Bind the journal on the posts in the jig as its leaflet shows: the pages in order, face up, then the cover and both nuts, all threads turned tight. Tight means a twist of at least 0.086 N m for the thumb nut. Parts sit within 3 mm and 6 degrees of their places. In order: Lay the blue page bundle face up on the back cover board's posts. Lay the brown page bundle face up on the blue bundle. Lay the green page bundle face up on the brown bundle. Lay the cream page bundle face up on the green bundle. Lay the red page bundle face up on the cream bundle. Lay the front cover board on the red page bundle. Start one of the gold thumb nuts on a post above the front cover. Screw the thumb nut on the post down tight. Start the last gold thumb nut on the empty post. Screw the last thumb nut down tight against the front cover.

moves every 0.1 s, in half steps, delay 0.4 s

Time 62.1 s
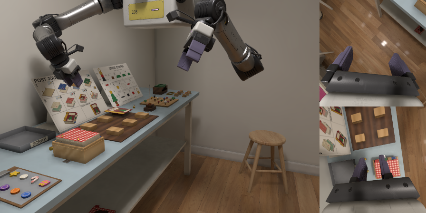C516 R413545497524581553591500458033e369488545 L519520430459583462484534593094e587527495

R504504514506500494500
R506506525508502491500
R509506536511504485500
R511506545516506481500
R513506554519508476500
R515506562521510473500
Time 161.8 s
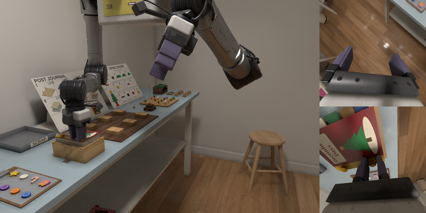C516 R422591462500600500595500469023e415541543 L499520385459583462485534593094e567527450

R500500500499392497500
R499500502500392500500
R500500500500392500500
R500500500501392498500
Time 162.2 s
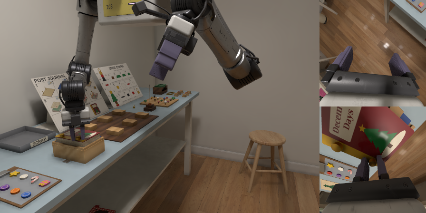C516 R423591461500600500592500539023e402539540 L499520385459583462485534593094e567527450

R498500499501392498500
R498500499500392500500
R500498500500392500500
R500498500501390498500
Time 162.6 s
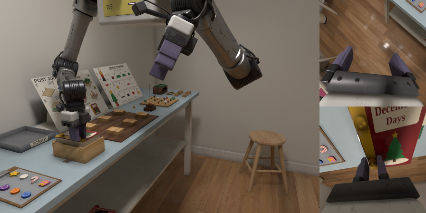C516 R423591462500600500534500594023e387534534 L499520385459583462485534593094e567527450

R500500500501390498500
R498500499500392500500
R500500500500392500500
R501500498501392498500
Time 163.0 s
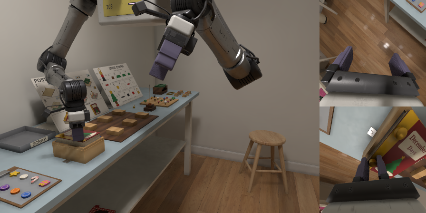C516 R423591462499600500454500589023e376527526 L499520385459583462485534593094e567527450

R501500498501392498500
R500498500501392498500
R500498500501398498500
R500500500500438500500e492482479
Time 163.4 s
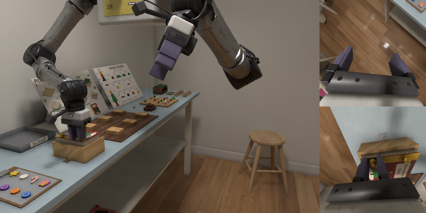C516 R422591462499600500401499516023e367517514 L499520385459583462485534593094e567527450

R500500500500478500500
hold
hold
hold
